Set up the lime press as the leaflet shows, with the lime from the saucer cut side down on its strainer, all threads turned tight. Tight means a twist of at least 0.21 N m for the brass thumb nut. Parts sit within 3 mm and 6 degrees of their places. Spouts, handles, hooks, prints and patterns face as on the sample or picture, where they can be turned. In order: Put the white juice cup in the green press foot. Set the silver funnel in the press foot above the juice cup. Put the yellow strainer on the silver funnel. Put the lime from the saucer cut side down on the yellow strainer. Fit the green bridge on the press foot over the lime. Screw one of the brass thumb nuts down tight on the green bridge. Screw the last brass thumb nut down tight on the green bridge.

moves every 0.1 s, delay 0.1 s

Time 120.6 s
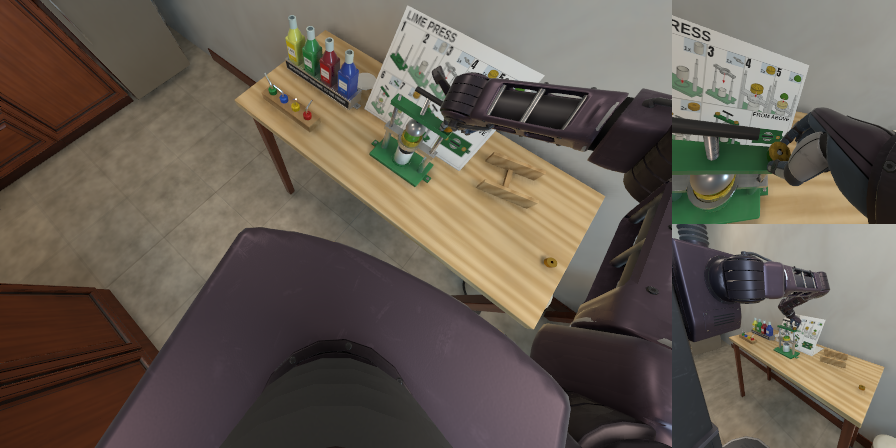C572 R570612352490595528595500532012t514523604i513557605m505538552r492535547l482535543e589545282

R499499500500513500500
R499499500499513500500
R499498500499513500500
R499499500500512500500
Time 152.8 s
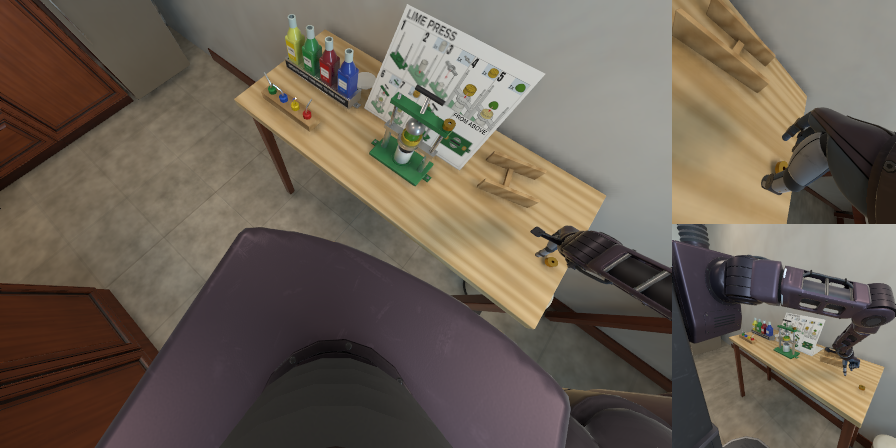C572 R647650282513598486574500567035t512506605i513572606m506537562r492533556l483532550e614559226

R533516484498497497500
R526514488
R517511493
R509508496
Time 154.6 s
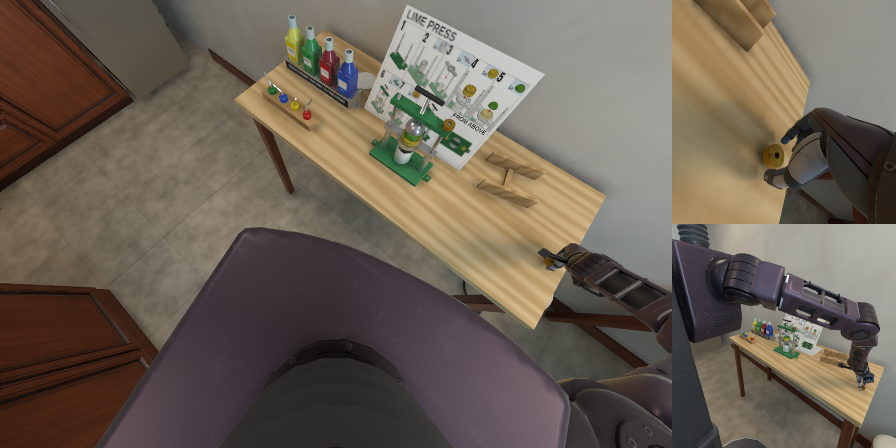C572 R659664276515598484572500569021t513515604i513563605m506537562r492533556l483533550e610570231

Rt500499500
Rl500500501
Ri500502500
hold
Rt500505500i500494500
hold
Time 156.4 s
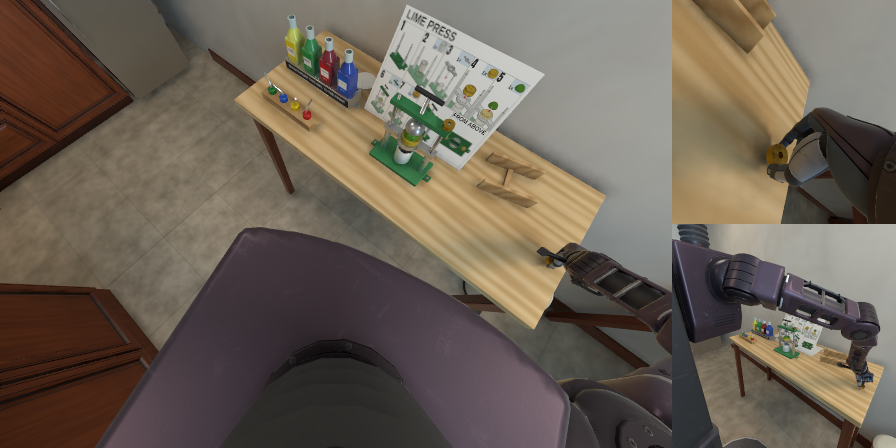C572 R657661278515598485572500569013t512520604i513556605m506537557r492533551l483533547e612567229

R469478525500488500500m500500498r500500498l500500498
R464478529500484500500m500500498
R460477532500482500500
R458477534500480500500
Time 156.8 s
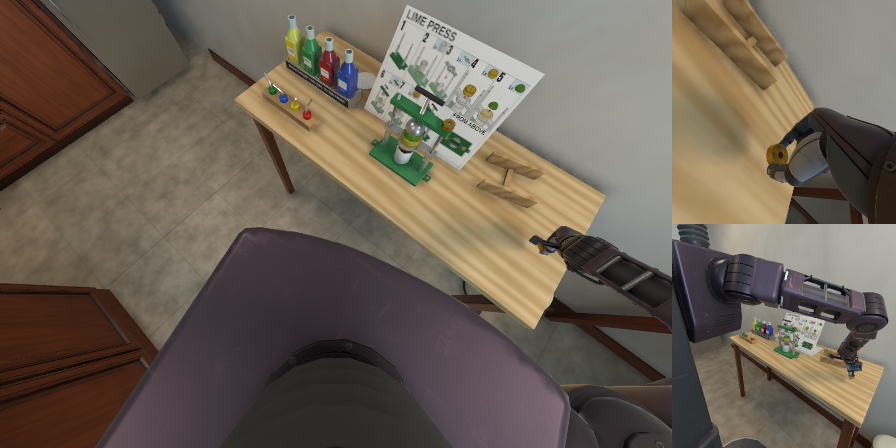C572 R644652289518598487559500581013t512520604i513556605m506537554r492533549l482533545e613561229

R459477533500480500500m500501499r499501499l500501499
R462479531500482501500
R466482527500484500500
R471485523500488500500
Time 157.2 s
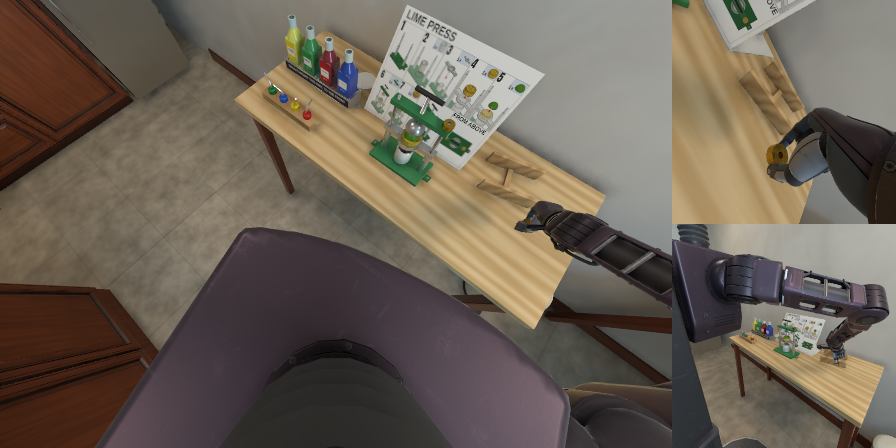C572 R628643302521598492535500594014t512520604i513556605m506538553r491534548l482534544e614557232

R477487518500492500500r500501499l500501499
R484491513
R490494508
R494497503500500501500
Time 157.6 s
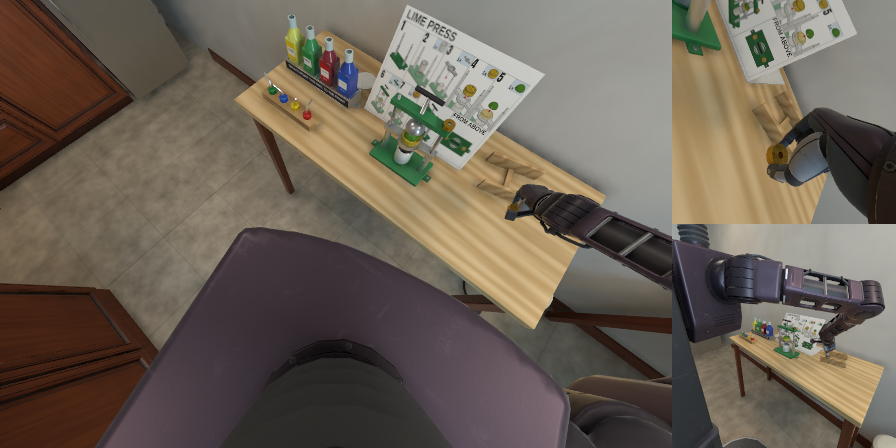C572 R620639309522597494525500597014t512520604i513556605m506538553r491535547l482535543e613555236

R497499501
hold
hold
hold
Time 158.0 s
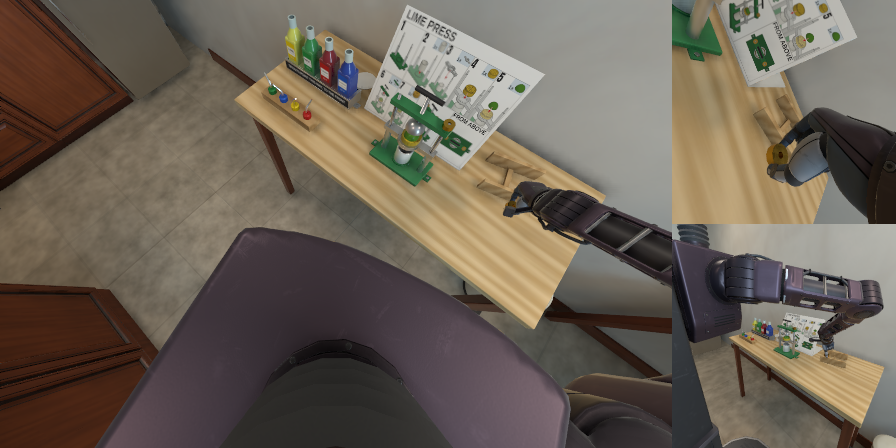C572 R619638310521598494525500597014t512520604i513556605m506538553r491535547l482535543e613555236

B501506497
B502516493
B503528487
B505539482
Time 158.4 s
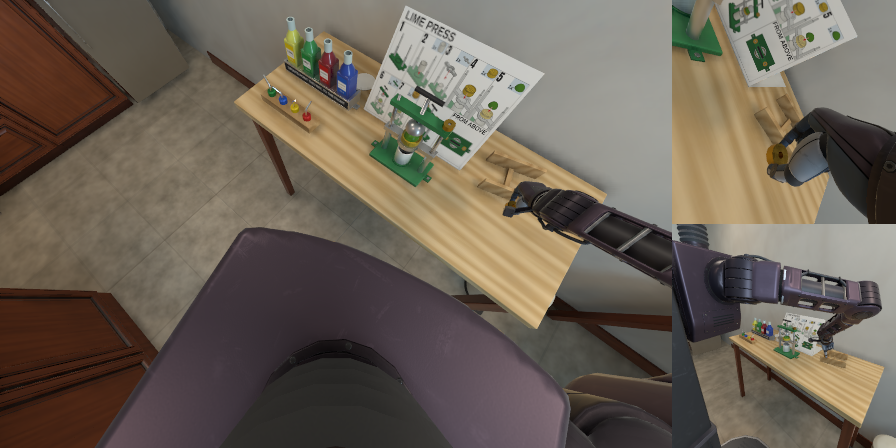C572 R618639310520598495525500597014t512520604i513556605m506538553r491535547l482535543e612555237

B507549478
B508556475
B508561472
B509564470
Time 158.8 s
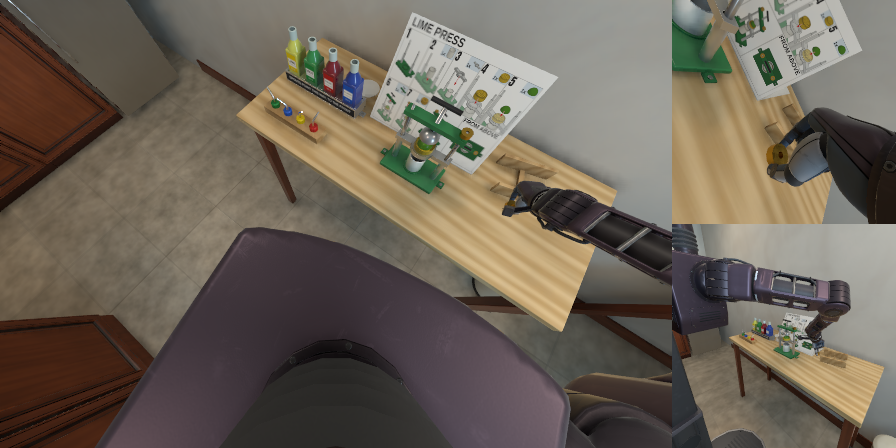C572 R619638310521598494525500597014t512520604i513556605m506538553r491535547l482535543e613555236

B510565470
B510564471
B509562472
B508556474
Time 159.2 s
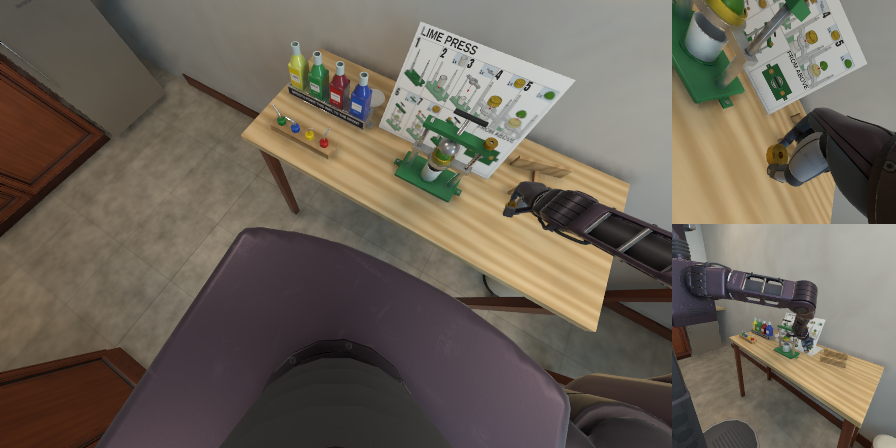C572 R619638310521598494525500597014t512520604i513556605m506538553r491535547l482535543e614555236

B506548477
B505539481
Rt502512497r500501500 B504530486
B503518492
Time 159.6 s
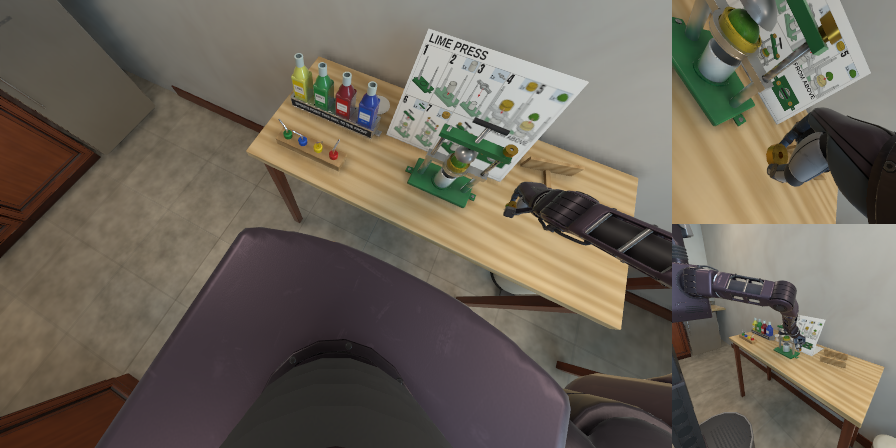C572 R620638309521598494525500597014t513520604i513556605m506538553r492535547l482535543e614555236

hold
hold
hold
hold
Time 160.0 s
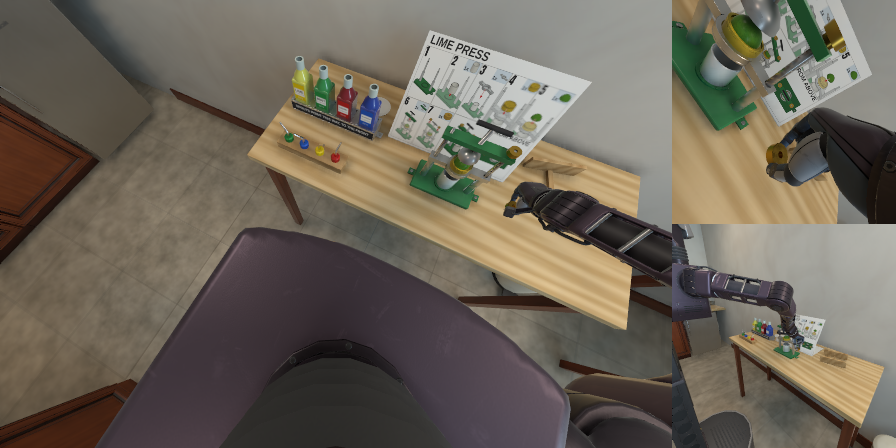C572 R619639310521598494525500597014t514520604i513556605m506538553r492536547l482535543e613555236

hold
hold
hold
hold
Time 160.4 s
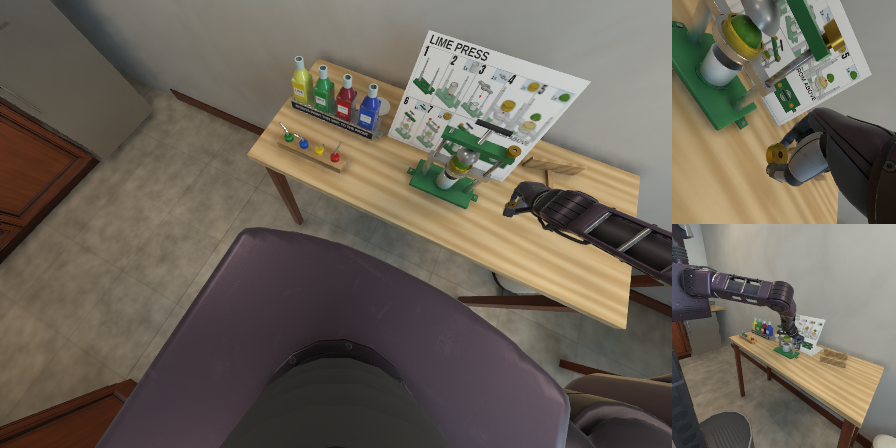C572 R619638310521598494525500597014t514520604i513556605m506538553r492536547l482535543e614555236

R499499499
R495497499
R490495498
R483492496500498500500
